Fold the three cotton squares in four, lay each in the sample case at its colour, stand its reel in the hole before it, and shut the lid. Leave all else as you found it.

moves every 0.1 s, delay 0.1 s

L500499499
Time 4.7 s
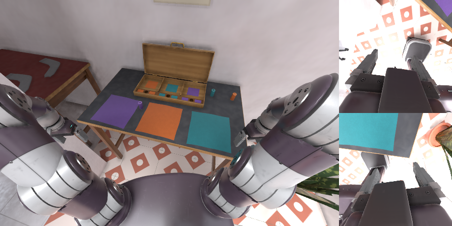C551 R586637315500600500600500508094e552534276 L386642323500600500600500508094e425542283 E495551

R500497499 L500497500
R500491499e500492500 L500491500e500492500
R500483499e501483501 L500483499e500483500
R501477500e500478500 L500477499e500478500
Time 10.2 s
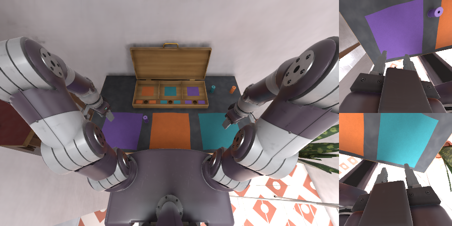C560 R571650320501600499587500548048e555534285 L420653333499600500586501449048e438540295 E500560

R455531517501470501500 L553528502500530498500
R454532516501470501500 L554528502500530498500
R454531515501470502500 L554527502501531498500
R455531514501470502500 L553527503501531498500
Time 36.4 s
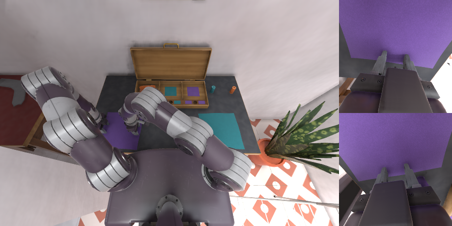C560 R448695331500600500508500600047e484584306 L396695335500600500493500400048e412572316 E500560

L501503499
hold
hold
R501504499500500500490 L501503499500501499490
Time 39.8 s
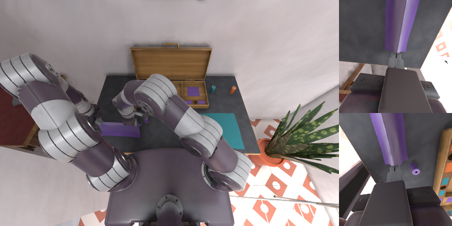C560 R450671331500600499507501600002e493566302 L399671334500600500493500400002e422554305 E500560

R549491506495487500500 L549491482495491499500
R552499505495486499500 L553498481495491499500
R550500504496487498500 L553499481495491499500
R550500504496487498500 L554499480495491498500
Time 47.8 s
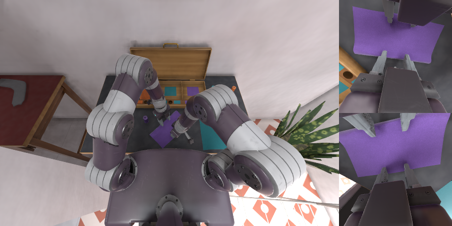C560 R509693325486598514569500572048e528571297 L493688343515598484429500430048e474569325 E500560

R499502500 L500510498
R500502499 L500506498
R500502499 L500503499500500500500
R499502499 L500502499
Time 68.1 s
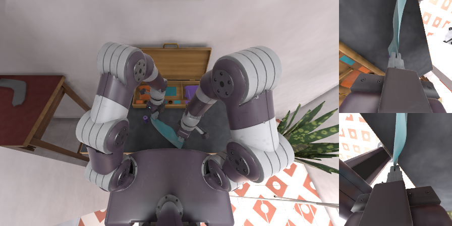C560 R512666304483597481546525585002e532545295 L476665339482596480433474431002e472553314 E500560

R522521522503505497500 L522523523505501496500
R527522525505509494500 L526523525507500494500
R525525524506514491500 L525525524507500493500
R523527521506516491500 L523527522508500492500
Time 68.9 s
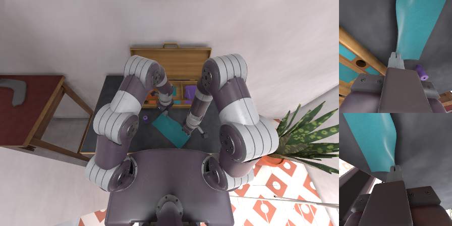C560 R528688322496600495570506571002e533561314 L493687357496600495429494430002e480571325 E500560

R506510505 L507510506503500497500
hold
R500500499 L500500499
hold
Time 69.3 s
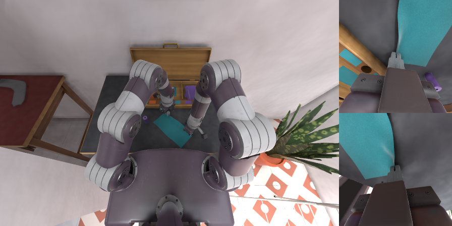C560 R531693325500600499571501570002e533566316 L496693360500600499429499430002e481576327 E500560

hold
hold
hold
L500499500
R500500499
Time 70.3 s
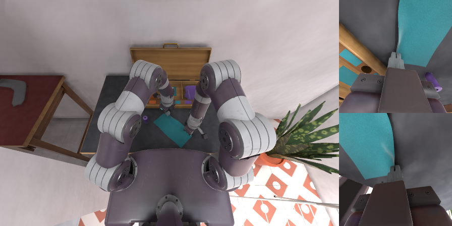C560 R531693325500600500571500570002e533567316 L496693361500600499429499430002e481576327 E500560

R500492499 L500492499
R500482499 L499483499
R500475501501497500500 L497476496500497499500
R501472504501492500500 L494473490500492499500
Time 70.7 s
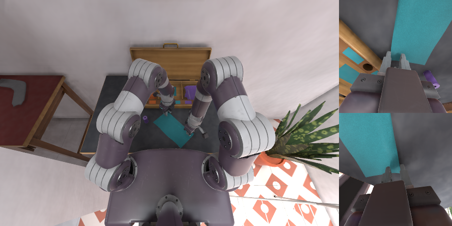C560 R531689325500600499571500570026e534563316 L496689360500600499429499430026e480573326 E500560

R501478507500484501500 L489478482499484499500
R500492512501474502500 L485491472498474499500
R498499516502468502500 L485498466498468498500
R495500516501467502500 L487500464499467498500
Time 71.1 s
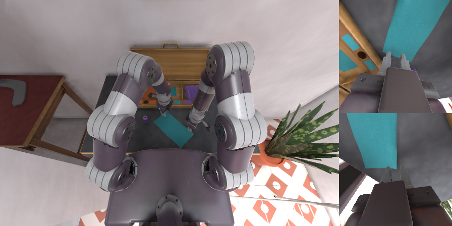C560 R532681328498600501552500586026e536555316 L492681353502600499449500414026e477564321 E500560

R490502516501467503500 L491501464499467497500
R485504515501467504500 L497502465499467496500
R480505512500468504500 L502502468499468496500
R476508509500468505500e490513508 L505503471500468496500e500499491
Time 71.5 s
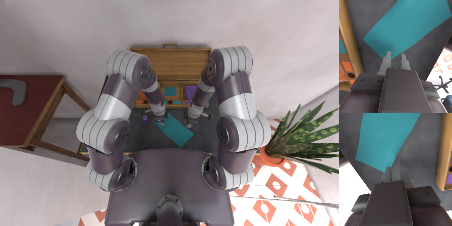C560 R528682336493600500503501600026e536558317 L488682338508600500497501400026e474559315 E500560

R472510505499468506500 L508504476501468495500
R470510501498468506500 L510504481502469495500
R470511496498470505500 L510504484502470495500
R473513492498473505500 L509504488502473495500
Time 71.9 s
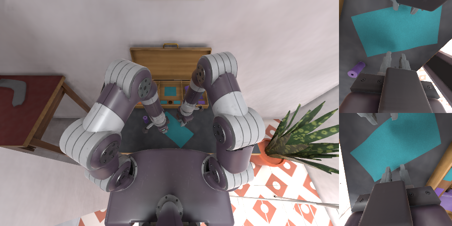C560 R516687338487599492454501589026e530565320 L492684327513599508545501411026e474560305 E500560

R481515493498481504500 L506503493502481497500
R491516496499490502500 L503501497501490499500
R498512500 L503499500500496499500
R503505503 L504499502
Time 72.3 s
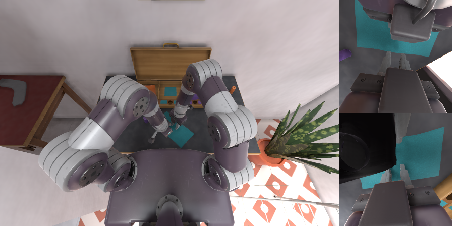C560 R508694336486598485430501571026e525572323 L495685325514598515570500429026e474563297 E500560

R506502505 L503500502
R507502505
R505498505
R504491503
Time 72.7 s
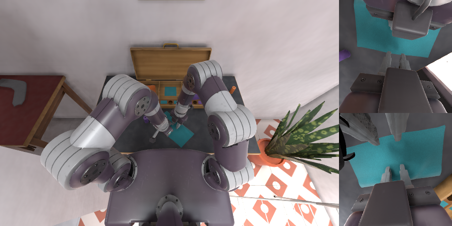C560 R509695338485598485429500571026e526573325 L496685325515598514571500429026e475563298 E500560

R507482505
R512475511
R513479511
R507490506
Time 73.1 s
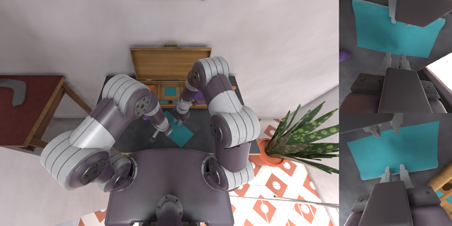C560 R513688341485598485430500571026e530568323 L496685325515598514570500429026e474563298 E500560

hold
hold
hold
hold
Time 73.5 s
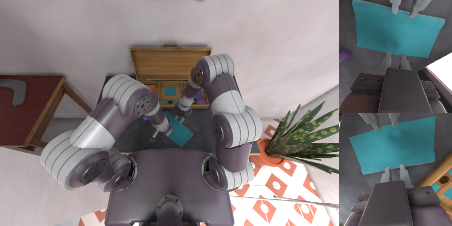C560 R514686343485598485430501571026e531567323 L496685325515598514570500429026e474563297 E500560

L500499499
R500499499
hold
R500500499500500500522 L500503500500500500522
R500501499 L501510501
R500502499 L502515502500499500500
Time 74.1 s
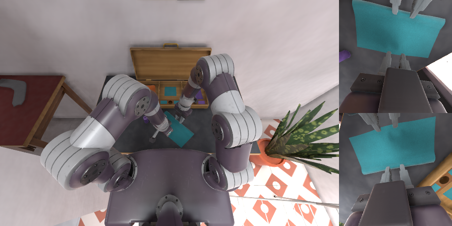C560 R514686343485598485430501571034e531567323 L496686325515598514570500429027e474564298 E500560

R499503499 L502516502
R498505498 L501512501
R498510497 L501506500
R498512497 L500502500
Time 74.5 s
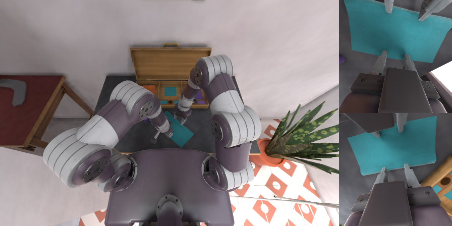C560 R514687343485598485430501571048e530568323 L497693326515598514571499430048e475571299 E500560

R497512497501501500500 L500502500
R497510497 L501502500
R499506498 L501502499
R499503499 L500502499
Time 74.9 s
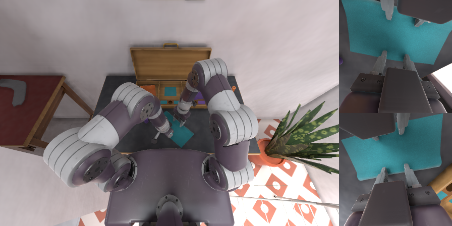C560 R513693342485598485431501572048e529572325 L497694327515598514571499430048e476572299 E500560

R499502499 L500502500
R500502499 L500502500
R500503499
R499503499
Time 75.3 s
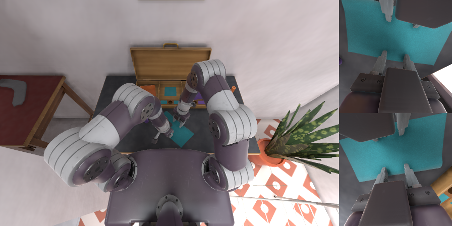C560 R513694342485598485431500572048e529574326 L497694327515598514571500430048e476573300 E500560

R499503499
hold
hold
R499504499500500501490 L500503500500499500490
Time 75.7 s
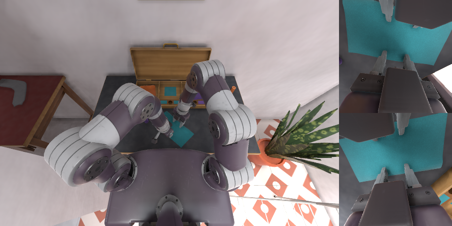C560 R513695342486598486431500572048e528574326 L497695327515598514571500430048e476573300 E500560

R499504499499500501490 L500503500500499500490
R499504499499500500490 L500503500500500500490
R499504499500500500490 L500504500500501500490
R500504499500500501490 L500504500500500500490
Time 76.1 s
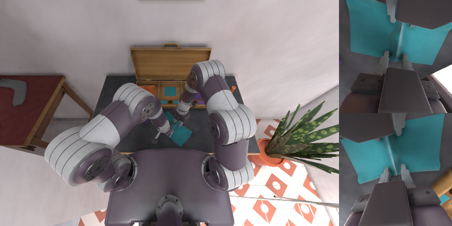C560 R513695342486598485431501572031e528574327 L497694327514598515572500430030e476573300 E500560

R500504499500500501490 L500503500500500500490
R499504500500500500490 L499504500500500500490
R499504500500500500490 L499504500500500500490
R498504501500500501493 L499504500500500500494
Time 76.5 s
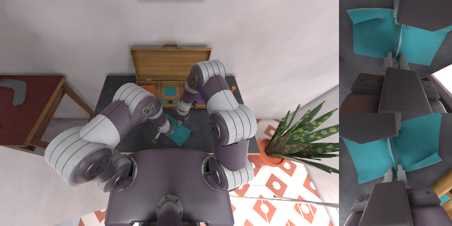C560 R513695342486598485431501572014e528574327 L497694327514598515571500430013e476573300 E500560

R498504501500500501493 L499503500500500500494
R499503501 L499502500
R499501501 L499500500
R499495501 L499494500
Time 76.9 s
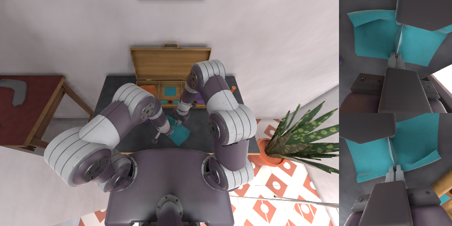C560 R513695342486598485431501572007e528574326 L497694327514598515572500430004e476573300 E500560

R499489500 L500488500
R499490499 L500490499
hold
R500499499500500500495
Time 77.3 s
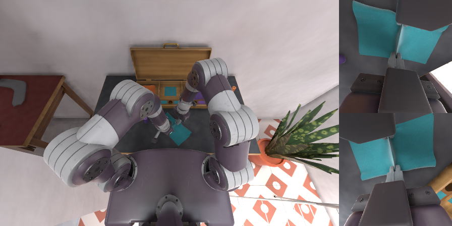C560 R513692342485598485431500572004e529571324 L497691327515598515571500430004e476569299 E500560

hold
hold
hold
hold
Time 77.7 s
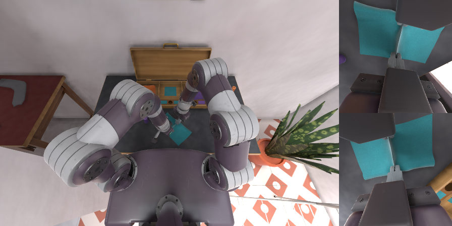C560 R513692342485598485431500572002e529571324 L497691327514598515571500430004e476569299 E500560

R500488499 L500488499
R500475499 L501475500
R499462499 L501462500
R499455499 L501455501500501500500
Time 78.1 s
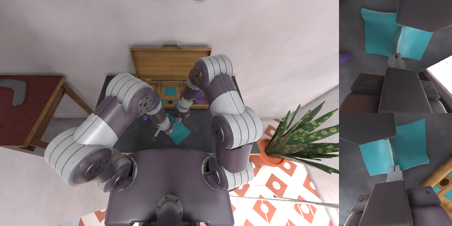C560 R513684341485598486431500572002e530567322 L497684327515598515571500430004e476564299 E500560

R500460501499504500500 L499460506500505500500
R500469505500509501500 L497470511500509500500
R500476509500511501500 L496478516500512501500
R500484510500514501500 L495486519500515501500
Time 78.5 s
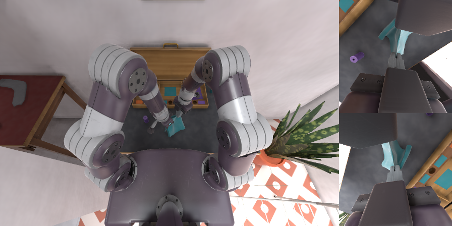C560 R512668343483598488438499578002e532555314 L497667331516598514564500423004e475547301 E500560

R499492512501516501500 L494494521501517501500
R499495511502517501500 L494496522502517501500
R499496511502517500500 L494497522502517501500
R499497513502517500500 L494497523503518501500
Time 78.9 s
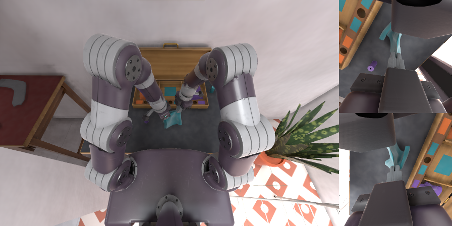C560 R512665348480598494459497591002e534553312 L494664340518598511543502410004e472545306 E500560

R499499515502517501500 L495498526503517501500
R498500517503517501500 L496500529503517500500
R498502521504515501500 L496502532504516500500
R498504527504513500500 L496505536505514501500
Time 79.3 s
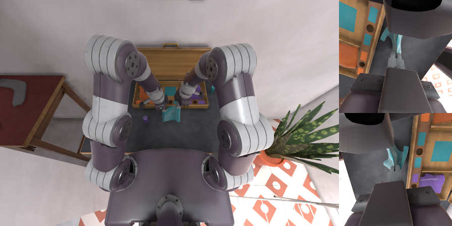C560 R511665356478598503483494598002e534553313 L492664353520598509517506402004e469548312 E500560

R499507532505511500500 L498508539505511501500
R499510535506508500500 L499510541505507500500
R499512537506505501500 L499512541506504500500
R500513538506503501500 L500513539507503500500
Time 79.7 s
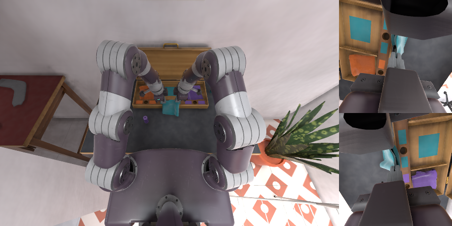C560 R511669371479597512498487599002e533559319 L491668371520597512501512401004e468556321 E500560

R500514538506502500500 L500514539507501500500
R500515539507501500500 L500515540507500500500
R500515538507500500500 L501515539506499499500
R500515535506500500500 L501515536505499499500
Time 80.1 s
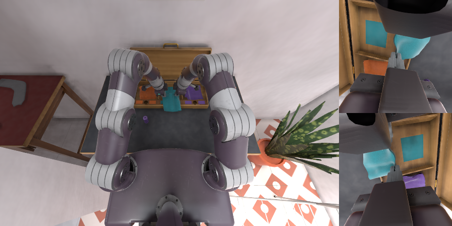C560 R511676388479596521501479598002e533569327 L491675388521596520499521402004e468567329 E500560

R500514533505500500500 L500514532505499500500
R501514530504499500500 L500514531505500500500
R501514530504499500500 L501514530504500500500
R500514529504500500500 L501514529503499500500
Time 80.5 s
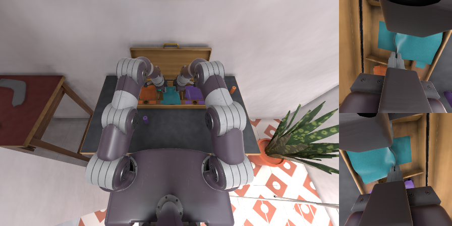C560 R511683403479594526500474597002e533582335 L491682403521594525499526404004e468580336 E500560

R500513528 L501514528504499499500
R500511524503500500500 L501512525
R500508517 L501508518
R500503507 L501503507502499500500
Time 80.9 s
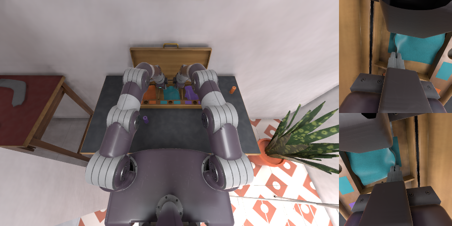C560 R511688414479593529501471596002e533595339 L491688414521594528499529404004e467594340 E500560

hold
hold
L500499499
hold
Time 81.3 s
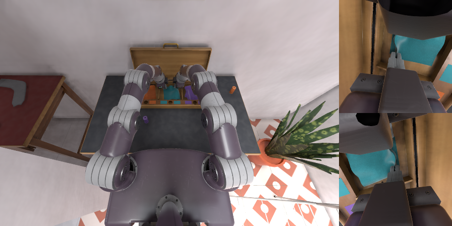C560 R511689416479593530501470595002e533598340 L491689416521593530500531405004e468597341 E500560

R500499500501500500518 L500499499500500500516
L500497499
R500495499 L500494499
R500485498 L500486499
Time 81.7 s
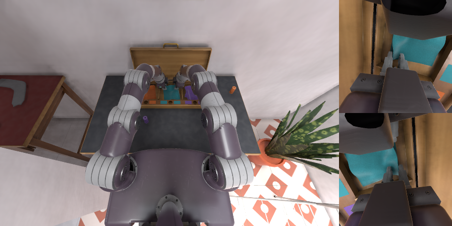C560 R511689416479593530501469595020e533598340 L491688416521593530500530405020e468597341 E500560

R501474498 L500477498
R502467496 L499469497
R505466490499502499500 L496466492499499500500
R514473474496509497500 L487472478497493502500
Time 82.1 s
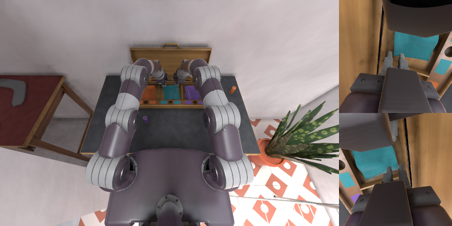C560 R512677415479593531501469595020e534590338 L491678415521593530500531405020e467589339 E500560

R524481460494516496500 L478479464496486504500
R534486456494520495500 L470484453495482505500
R541490458494522495500 L464487449493481505500
R544495469495526499500 L460490450492480503500
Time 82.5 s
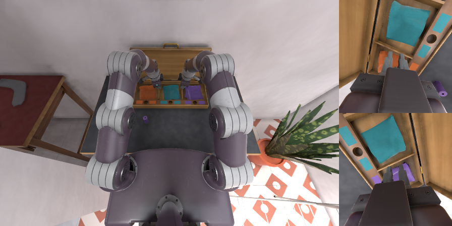C560 R524669399492596528523475594020e536572331 L480669399510596528519526405020e465571332 E500560

R546499481496529503500 L457492453492479501500
R549502490498530504500 L454494456493480500500
R552503493499531504500 L452495457493480500500
R555503494499531504500 L451495457493480499500
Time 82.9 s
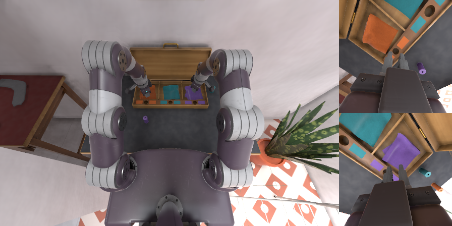C560 R544669392499597526562480576020e544565326 L460666380502598520547517413020e457557324 E500560

R556502495499531504500 L451494457493480499500
R556503495499531504500 L451494457493480500500
R556503495500531504500 L451495457494479500500
R555503495501531504500 L452495458494480499500
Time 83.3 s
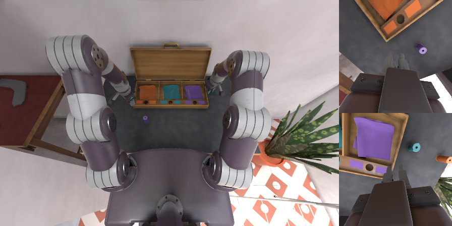C560 R569671390504597523591487539020e556567326 L439663362499599512571509431020e446550316 E500560

R555504494501532504500 L452495458493480499500
R555506494501532504500 L453495459494480499500
R555507495501531504500 L458495463495482499500
R555508495501531504500 L468496471495486499500
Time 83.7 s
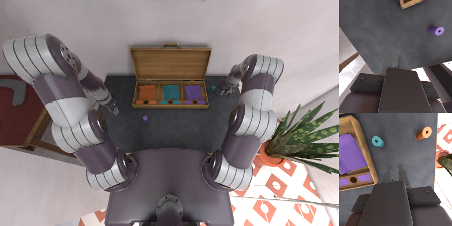C560 R593673388508597522599494492020e568570326 L418661344500600504589502454020e435546308 E500560

R552509495502529503500 L479497481496491500500
R542509496502523503500 L489498490498495501500
R529506497501516502500
R514502498500508500500
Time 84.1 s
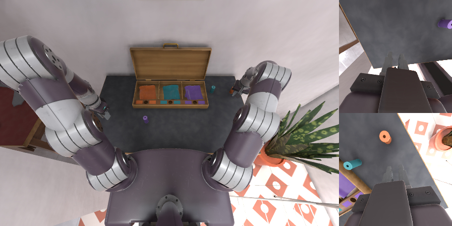C560 R613677387510598520589500455020e580578326 L410660337500600500594500465020e429545304 E500560

hold
R500499499
hold
hold
